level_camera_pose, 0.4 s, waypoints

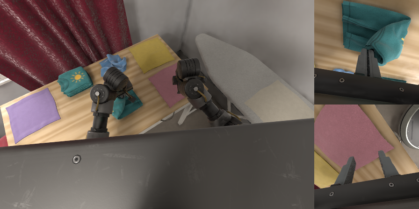R 115 629 382, -2 98 21, 8 21 -97, 50. L -184 656 346, -12 98 18, -84 0 -55, 2. Base. Camera 1617, 0 91 40, 100 0 0
R529657345498598521508521403050 L454664337488598518416500445002 B500500500

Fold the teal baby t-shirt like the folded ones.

R529657345498598521508521402050 L461673341489598517416500445000
